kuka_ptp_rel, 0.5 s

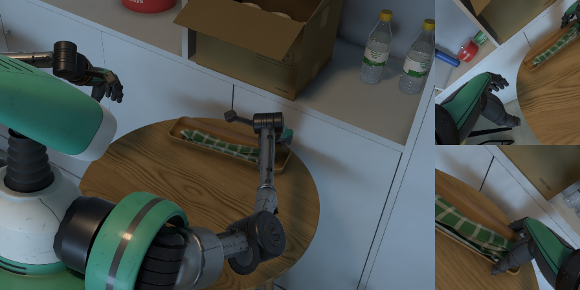R joints 62 22 -40 63 33 -63 19, 710 -189 803, 1 1 -100, 100 8 1, 96, tips 18 -9 124, 20 105 124, 4 102 126, -12 102 122, -28 98 106. L joints 113 61 -97 123 65 -73 65, 510 177 965, 0 0 -100, -100 1 0, 80, tips 15 1 125, 21 -94 126, 4 -94 126, -13 -95 122, -28 -96 107. Torso joints 205. Base. Camera -417 -536 1862, 69 30 -66, 43 -90 3

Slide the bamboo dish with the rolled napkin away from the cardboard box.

R: PTP_REL {A1 -2.63, A2 3.73, A3 1.12, A4 5.00, A5 8.36, A6 0.32, A7 -11.83}
R: GRIP(82.8)
R: SET_ring({ring_x -0.2, ring_y -1.3, ring_z 0.2})
L: PTP_REL {A1 0.03, A2 0.05, A3 0.01, A4 0.10, A5 -0.01, A6 -0.04, A7 0.04}
L: GRIP(79.5)
